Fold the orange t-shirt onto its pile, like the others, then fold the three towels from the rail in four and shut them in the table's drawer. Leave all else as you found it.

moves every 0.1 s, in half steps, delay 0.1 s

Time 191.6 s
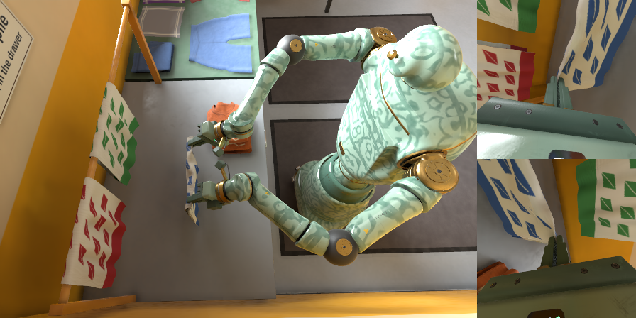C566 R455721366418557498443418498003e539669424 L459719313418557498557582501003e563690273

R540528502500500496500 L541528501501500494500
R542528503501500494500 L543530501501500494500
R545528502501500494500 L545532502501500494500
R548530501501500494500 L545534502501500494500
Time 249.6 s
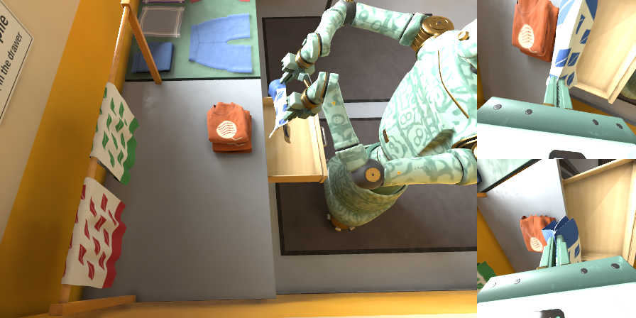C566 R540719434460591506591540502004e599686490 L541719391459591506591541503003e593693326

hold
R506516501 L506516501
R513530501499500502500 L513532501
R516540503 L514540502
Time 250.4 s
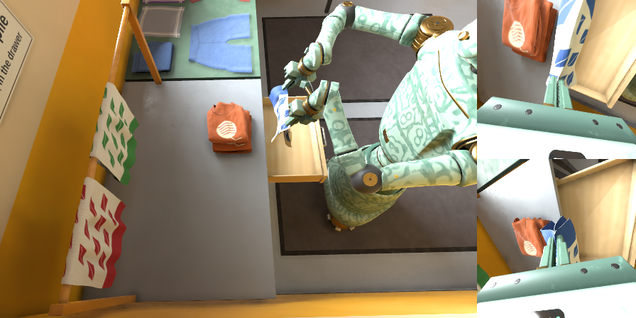C566 R544732435458591506591542503004e602693494 L545732392458591506591542502003e595702324

R510558502 L511558500
R507560503500500504500 L506560501500500504500
R505560502499500506500 L504560502499500506500
R502560501499500508500 L500560500499500508500
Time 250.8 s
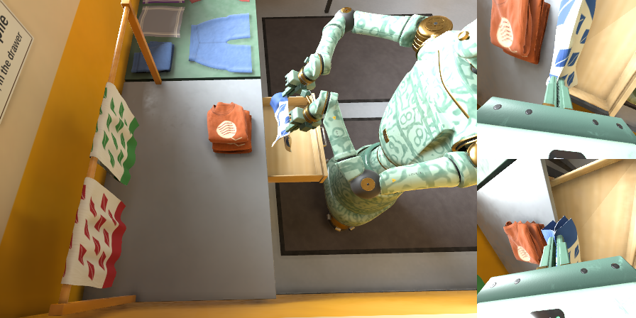C566 R545744435455589506589545502004e605701495 L546744392455589506589545502003e598709323

R496558500499500508500 L498560499500500509500
R491558500500500511500 L492556499501502512500
R487554499501500513500 L487554499499502513500
R486548498499500513500 L486550498499500513500
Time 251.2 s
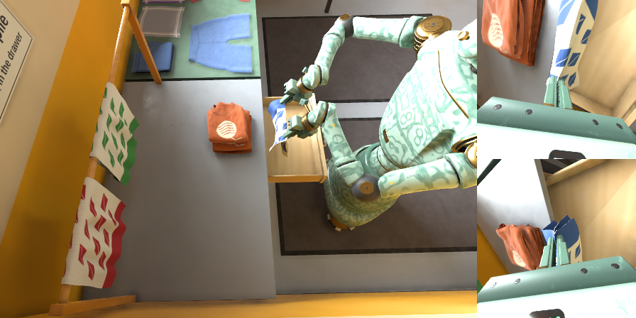C566 R544757435448585506585552502004e607708495 L545756392448585506586552502003e601716323

R485544500499500513500 L485544500499500513500
R483540499499500513500 L481538498500500511500
R478536499500500511500 L478536499500500511500
R477532499500500511500 L477532499500500511500
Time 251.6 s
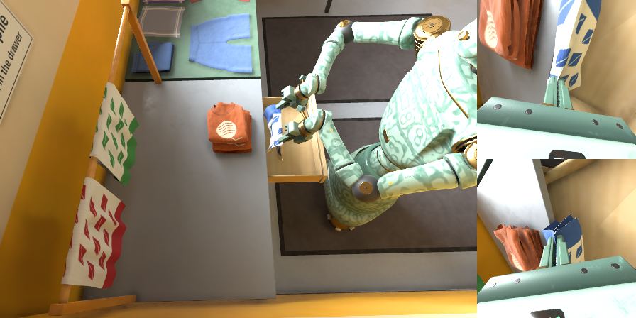C566 R540765435441581505581559502004e609713493 L540765392441581505581559502003e603720324

R478528501500502511500 L478528499500500511500
R480522500500502509500 L480522500500500509500
R483518499499500506500 L483516499501500507500
R489510500 L490510498500500504500
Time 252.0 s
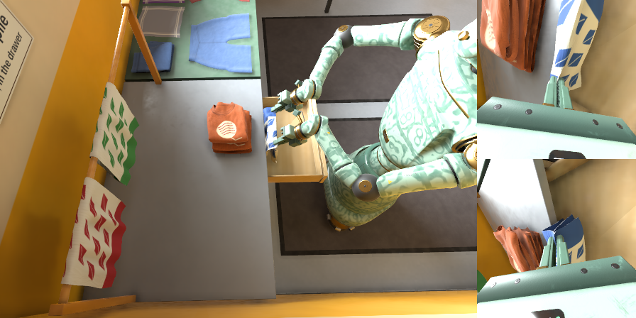C566 R535770435436577505577564502004e609716491 L536770392436577506577564502003e604721325

R497504501499500502500
hold
hold
hold
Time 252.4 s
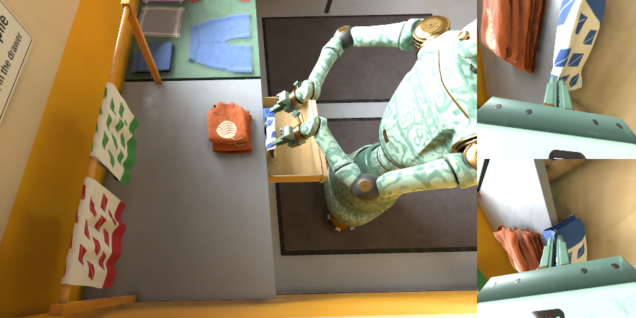C566 R534770435436577505577564502004e609716491 L536770392436576505577564502003e604721325

hold
hold
hold
hold
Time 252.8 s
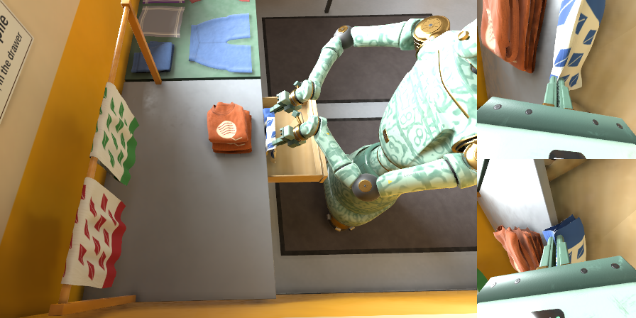C566 R534770435436577505577564502004e609716491 L536770392436576505577564502003e604721325

R507510499 L507512499
R516518498 L513520499
R520524498 L520524500
R522524501501500498500 L522522499499500497500
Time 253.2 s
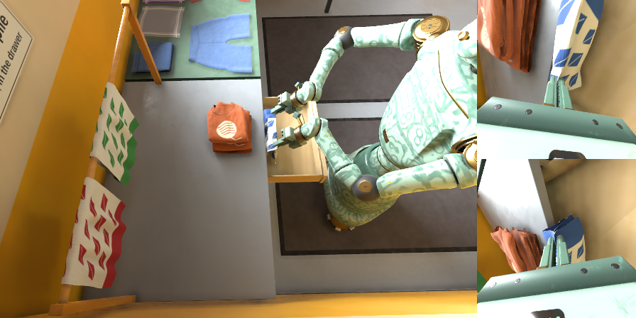C566 R537773435436577505577564502004e610718491 L538773392436576505577564502003e605723325

R525522502502500496500 L526524500500500496500
R528522501501500494500 L528522501501500494500
R530520500499500493500 L530520500501500494500
R532520501500500491500 L532520501500500491500
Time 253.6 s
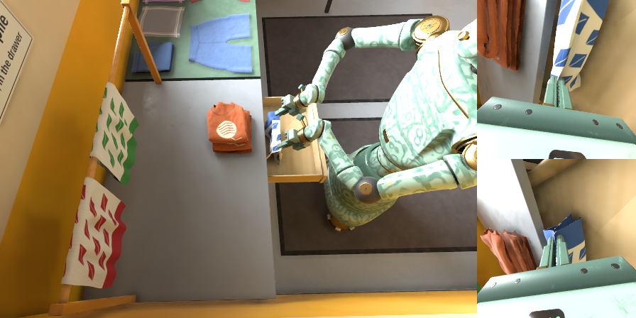C566 R543778435439579505579561502004e612720492 L544778392439579506579561502003e607726324

R534522502500500489500 L532522501500500489500
R532524501501500487500 L532522501501500487500
R530524500501500487500 L532524501499500487500
R530524500499500487500 L530526500499498487500
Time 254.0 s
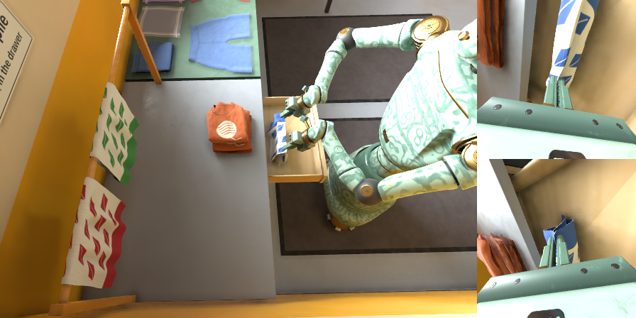C566 R550782435446584506584554502004e614721493 L551782392446584506584554502003e609728323

R530526500500500485500 L528528501500498485500
R530528502500500485500 L528528501498500484500
R528530501498500484500 L530528502498500484500
R528528501498500484500 L528528501498498484500
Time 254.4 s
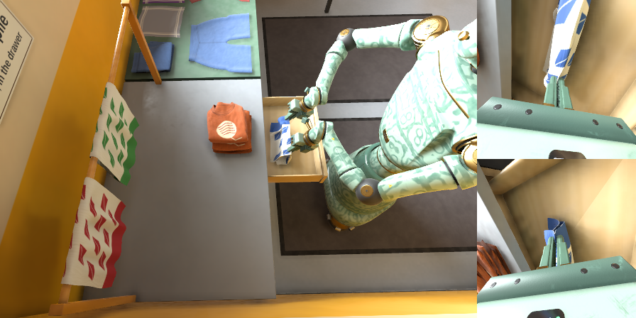C566 R557789435457590505591542502004e615722493 L558789392458590504591542502003e610730324

R526526500499500482500 L526526500499498482500
R526526500499498482500 L524526500499500482500
R524524500499498482500e494494499 L524526500498500484500
R522524501498500484500e494494499 L523524501498500484500
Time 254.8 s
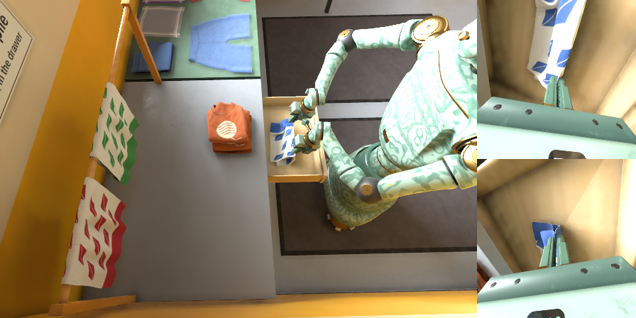C566 R562794435469595504595531503004e615722492 L563794392469595503595531502003e611731326

R520522500498500484500 L522522501499500482500
R522522501498500484500 L520522500500500485500
R522518501500500485500 L520520500499498487500
R522516501499500487500 L522516501499500487500e497496503
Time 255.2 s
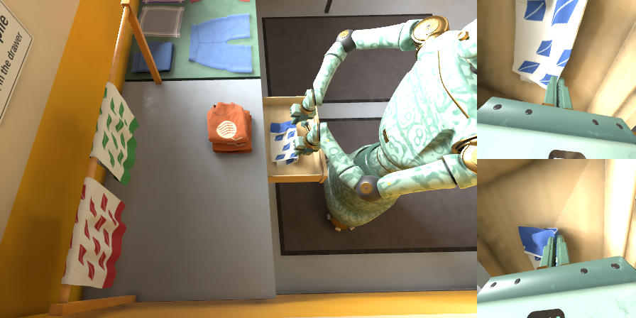C566 R566797435479598503598521502004e614722492 L567798392479598503598521503003e611732328

R520514500501500487500 L520514500501500487500
R519514502500500489500 L517514501500500489500
R517512501500500491500 L517512501500500491500
R515510500500500491500 L515508500500500491500
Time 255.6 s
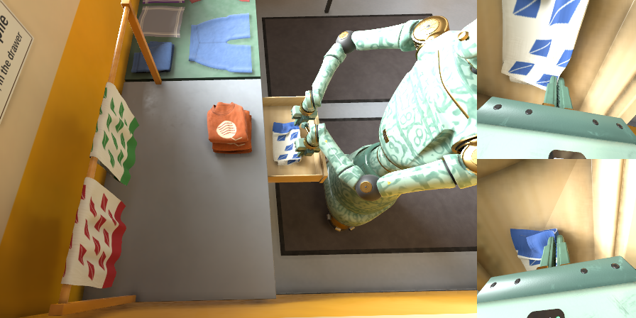C566 R570800435487599503599513502004e614723491 L571800392487599503599513502003e611732329

L509506500
R503502499
hold
L502502501
hold
